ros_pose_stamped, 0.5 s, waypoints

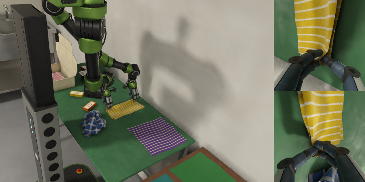R 358 44 34, 1 -44 -90, 0 -90 44, 0, tips 0 -12 143, 12 -2 145, -12 0 144. L 588 44 31, 0 -45 -90, -1 90 -45, 0, tips 0 11 144, 12 -1 147, -12 1 145. Base. Camera -410 -1186 1071, 54 66 -52, 80 -59 9
right_pose: {position: {x: 0.3584, y: 0.0442, z: 0.0340}, orientation: {x: 0.975, y: 0.001, z: 0.002, w: 0.224}}
right_gripper: {position: 0.0000}
right_thumb: {thumb_x: 0.0000, thumb_y: -0.0115, thumb_z: 0.1427}
right_index: {index_x: 0.0115, index_y: -0.0019, index_z: 0.1454}
right_middle: {middle_x: -0.0115, middle_y: 0.0003, middle_z: 0.1444}
left_pose: {position: {x: 0.5879, y: 0.0443, z: 0.0315}, orientation: {x: -0.003, y: 0.974, z: -0.229, w: 0.000}}
left_gripper: {position: 0.0000}
left_thumb: {thumb_x: 0.0000, thumb_y: 0.0112, thumb_z: 0.1440}
left_index: {index_x: 0.0115, index_y: -0.0009, index_z: 0.1467}
left_middle: {middle_x: -0.0115, middle_y: 0.0015, middle_z: 0.1450}
base: {forward: 0.0000, left: 0.0000, turn_left: 0.000}

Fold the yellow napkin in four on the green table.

right_pose: {position: {x: 0.3573, y: 0.0438, z: 0.0337}, orientation: {x: 0.974, y: 0.002, z: 0.000, w: 0.225}}
right_gripper: {position: 0.0341}
right_thumb: {thumb_x: 0.0000, thumb_y: -0.0270, thumb_z: 0.1454}
right_index: {index_x: 0.0115, index_y: 0.0282, index_z: 0.1464}
right_middle: {middle_x: -0.0115, middle_y: 0.0263, middle_z: 0.1462}
left_pose: {position: {x: 0.5886, y: 0.0437, z: 0.0319}, orientation: {x: -0.002, y: 0.974, z: -0.228, w: 0.001}}
left_gripper: {position: 0.0348}
left_thumb: {thumb_x: 0.0000, thumb_y: 0.0273, thumb_z: 0.1457}
left_index: {index_x: 0.0115, index_y: -0.0274, index_z: 0.1463}
left_middle: {middle_x: -0.0115, middle_y: -0.0280, middle_z: 0.1462}
base: {forward: 0.0001, left: -0.0001, turn_left: 0.000}
